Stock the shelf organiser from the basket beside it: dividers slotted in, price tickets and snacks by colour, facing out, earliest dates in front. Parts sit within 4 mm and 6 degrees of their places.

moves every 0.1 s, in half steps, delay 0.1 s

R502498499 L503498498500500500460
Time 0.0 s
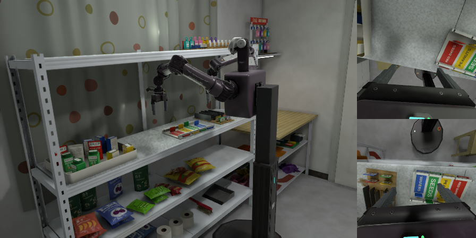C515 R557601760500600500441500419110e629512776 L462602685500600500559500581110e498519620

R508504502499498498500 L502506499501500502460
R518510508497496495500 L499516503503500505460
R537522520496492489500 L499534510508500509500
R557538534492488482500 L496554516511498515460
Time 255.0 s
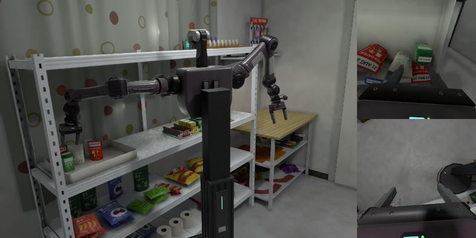C515 R667627691519595477416504446110e636496672 L340622592477597509429489431067e425540564

L492522486495500491500
L501510497
L504500500497500499500
L505496497
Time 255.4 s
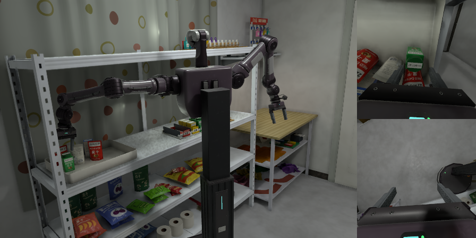C515 R667627691519595477416504446110e636496672 L336627588483598504428491431067e419541570

hold
hold
hold
L503500501
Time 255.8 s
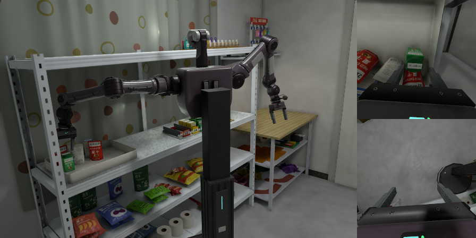C515 R667627691519595477416504446110e636496672 L337627587483599503428490431067e419541571

L504502502e502506496
L504500502e498510501
hold
hold
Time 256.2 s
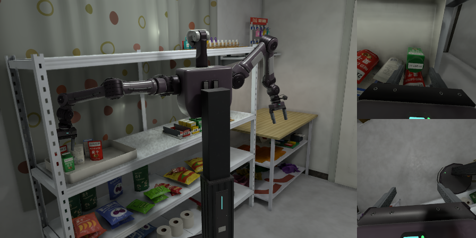C515 R667627691519595477416504446110e636496672 L337627588483599504428490431067e419542570

hold
L503502498501500497500
L506506499499502494500
L506516499496506489500
L506528499495506484500
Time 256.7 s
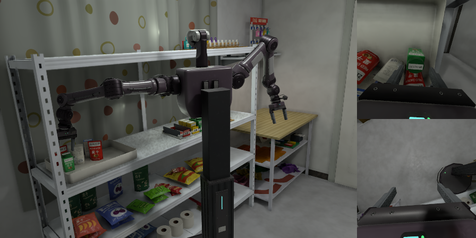C515 R667627691519595477416504446110e636496672 L337628588486599503427492432067e417542572

L504538500497504483500
L502542499497502483500
L502532499498500489500
L502520499
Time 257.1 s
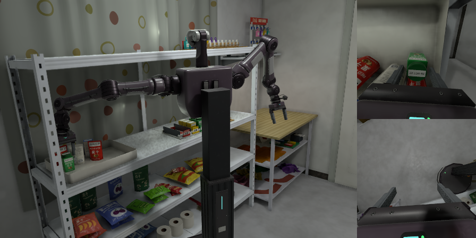C515 R667627691519595477416504446110e636496672 L338636588498600501424499435067e410545584

L504508495
L505500497500500500500
hold
hold
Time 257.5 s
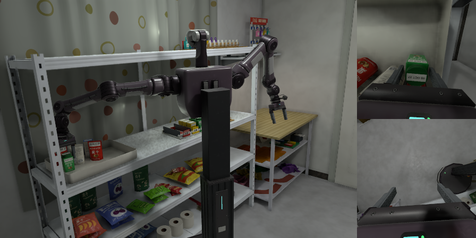C515 R667627691519595477416504446110e636496672 L338639587500600501425501434067e408546586

hold
hold
L502498499500500500460
L503498498500500500460
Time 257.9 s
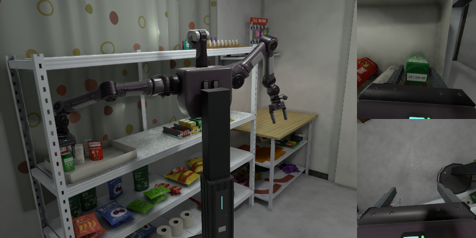C515 R667627691519595477416504446110e636496672 L338639588500600501425501434067e408546586

L503496498500500500460
hold
L502498499
hold
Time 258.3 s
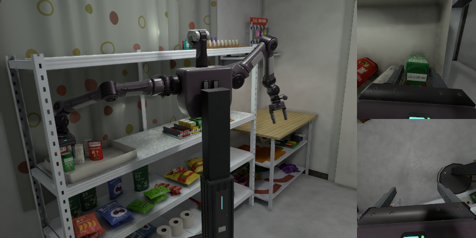C515 R667627691519595477416504446110e636496672 L338639588501600501425501434067e408547587

hold
hold
hold
L503498498501500502460
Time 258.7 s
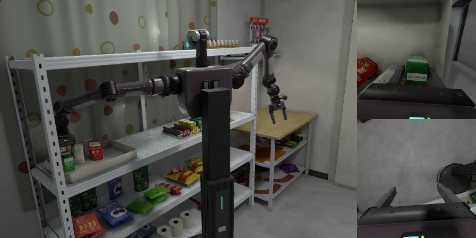C515 R667627691519595477416504446110e636496672 L338639588501600500425501434054e408547587

L503498498501500502490
L502498499500500500490
L502498499500500500490
hold
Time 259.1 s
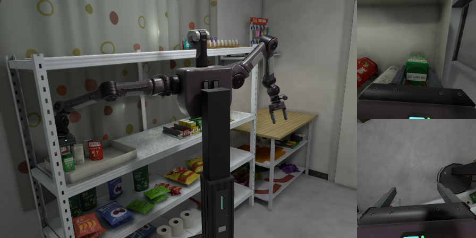C515 R667627691519595477416504446110e636496672 L338639588500600501425501434053e408546586

hold
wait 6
L503498498
hold
hold
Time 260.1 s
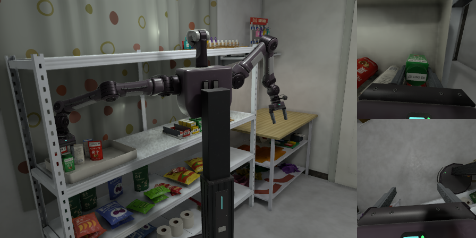C515 R667627691519595477416504446110e636496672 L338639588500600501425501434053e409546586

L503484498499500503505
L506468499501500506500
L510448497504500514500
L511428496506500522500
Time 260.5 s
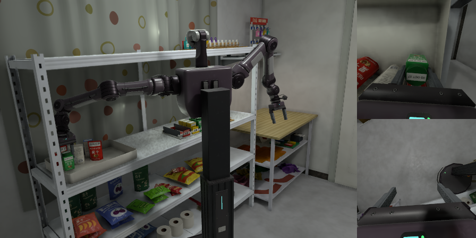C515 R667627691519595477416504446110e636496672 L338636588498600501425499434053e410545582

L513416495509500527500e571478411
L513416495511500531500e577490417
L515418498513500530500e578498427
L518422508513500527500
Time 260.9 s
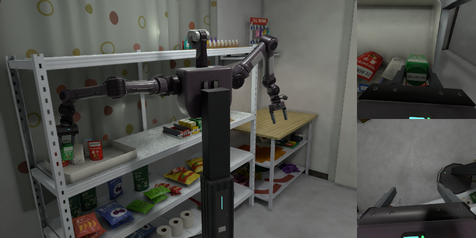C515 R667627691519595477416504446110e636496672 L340619587478597506426487434053e426540563

L534434531515500519500
L552450558517500513500
L563472577516500504500
L568492586514500496500e521518488
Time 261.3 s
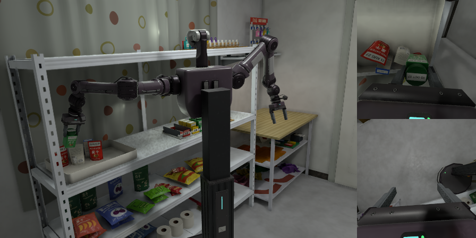C515 R667627691519595477416504446110e636496672 L347605593462591517429483432053e441541552

L568500590513500490500e506522494
L568500590513500490500e502514499
L568500590513500490500e498492504
L570498589512500489500e491490505
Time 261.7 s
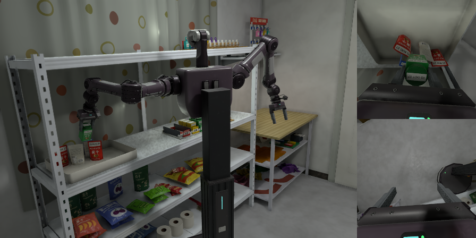C515 R667627691519595477416504446110e635497672 L362604613466590526429493430053e444544550

L570498589511500487500
L569500587511500487500
L568500590511500487500
L567498588511500487500e467492523
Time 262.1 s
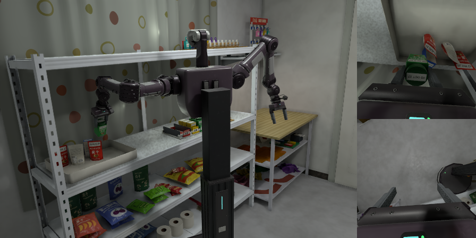C515 R667627691519595477416504446110e636496672 L378604633474591533429506430053e440543552

L567498588510500485500e460490527
L567498588507500484500
L565498589507498484500
L564500588506500483500
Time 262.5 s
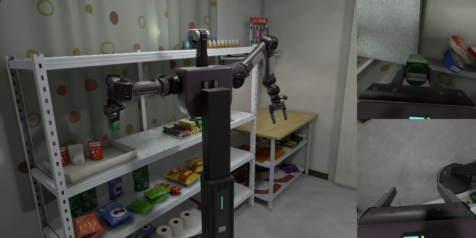C515 R667627691519595477416504446110e636496672 L393604653484591539431518430053e431542558

L564498588504500484500
L565498589503500485500e436512574
L566498587502500483500e439514579
L564496588502498483500e444512588
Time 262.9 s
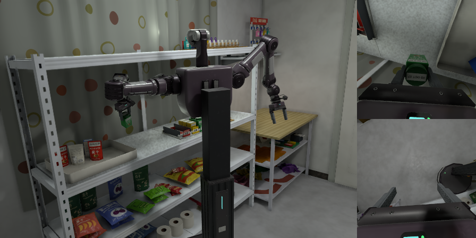C515 R667627691519595477416504446110e636496672 L407604674495591542434529431053e417544572

L564498588501498486500
L565498585499500487500
L565496585499500487500
L564496588499498487500
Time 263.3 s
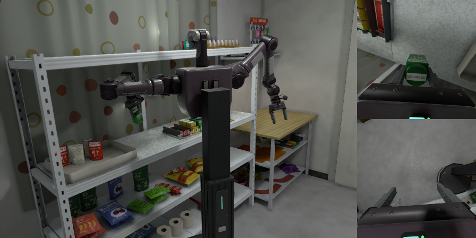C515 R667627691519595477416504446110e636496672 L422604694506591541438536430053e406546593

L563498586497498488500
Re500500500 L563498586497500488500e492502611
L563498586496500486500e500496608
L563496586495500484500e508502611
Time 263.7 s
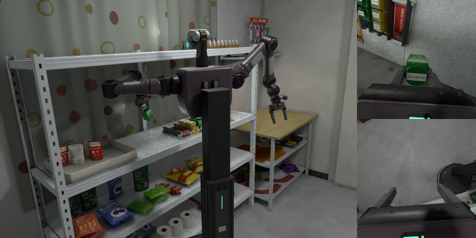C515 R667627691519595477416504446110e636496672 L436604714515591539443540428053e402548618

L563498586495500487500e518504612
L562500584495498491500e529498606
Re501504502 L557508575496498498500e533484597
L549516562495498503500e538482586
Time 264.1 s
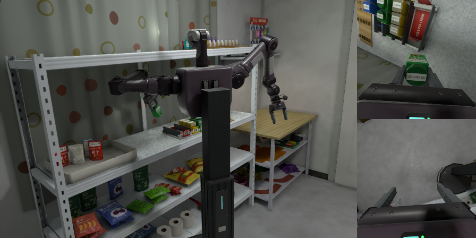C515 R667627691519595477416504446110e636496672 L450604734524591535447542426053e406547642

L530520536493498504500
L512520514493498504500
L500512500e512492516
Re499502503 L497502495499500503500e504490507
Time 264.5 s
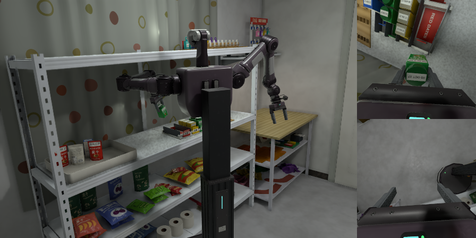C515 R668627691519595477416503446110e636496671 L458609744521593530447537423053e412545656

L497496495
hold
B500499499
B501494489
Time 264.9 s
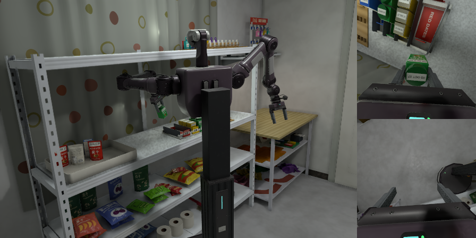C515 R667627691519595477416504446110e636496672 L458610744520594529447535423053e413544657

B503485472
B505478459
B505478459
B503484471
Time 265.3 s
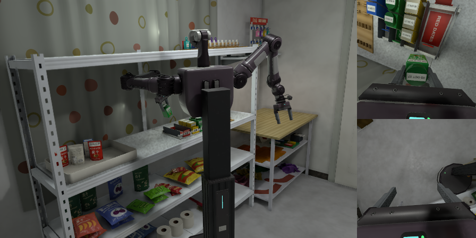C515 R676626684518595476412504452110e644496667 L470610752523593528442536427053e420544669

B502492486
B503493486
B505487472
B506480459
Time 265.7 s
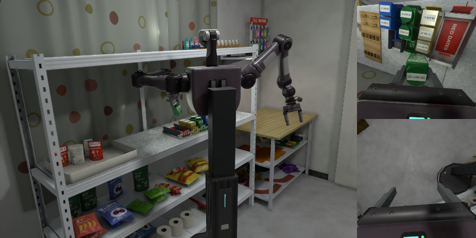C515 R687628679515595474409503458110e651496662 L487609760523594526437535431053e428544679

B507480460
B505485472
hold
hold
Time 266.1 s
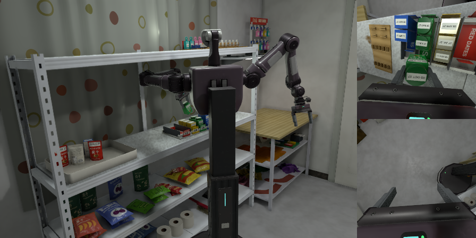C515 R698628667512595473405503469110e662497655 L509610771526594523429535439053e443544697

hold
hold
hold
hold
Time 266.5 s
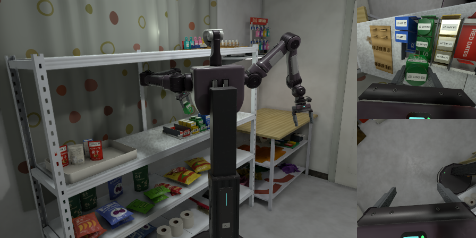C515 R696626665513595473405504469110e661495654 L506609769527593524430536439053e441544695

hold
L509496499500500500500
hold
hold
